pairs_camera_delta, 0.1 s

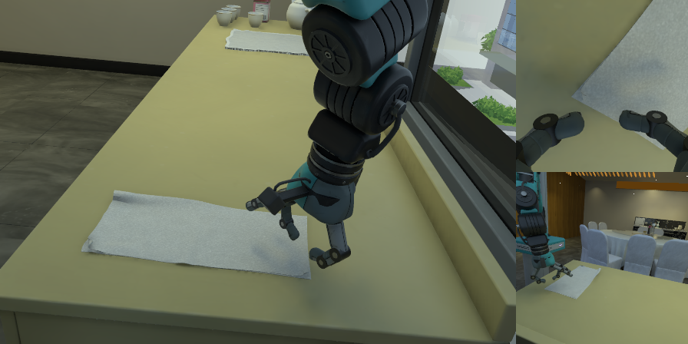R 56 94 599, -21 79 57, -61 -56 55, 25, tips 0 -21 108, 19 86 108, 0 19 109, -19 86 108. Camera 385, 8 -89 -45

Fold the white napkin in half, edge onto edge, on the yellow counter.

position x=-2 y=-1 z=+0 rotation rx=+0.0 ry=+0.4 rz=+0.2 grip=+1 thumb thumb_x=+0 thumb_y=+0 thumb_z=+0 index index_x=+0 index_y=+0 index_z=+0 middle middle_x=+0 middle_y=+1 middle_z=+0 ring ring_x=+0 ring_y=+0 ring_z=+0
